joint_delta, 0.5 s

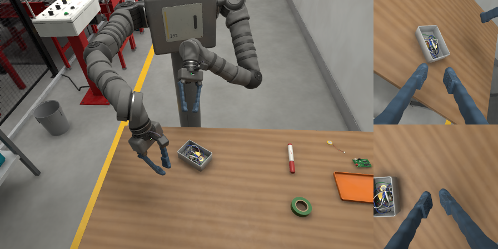R joints 91 21 -89 48 -111 92 -49, 748 -163 146, 18 21 -96, 75 -66 0, 14. L joints 43 11 -64 131 58 -141 143, 475 -36 134, 75 -16 -64, 13 -91 38, 30. Camera 1203 -97 806, -69 4 -72, 13 99 -7

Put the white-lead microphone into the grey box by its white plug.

done
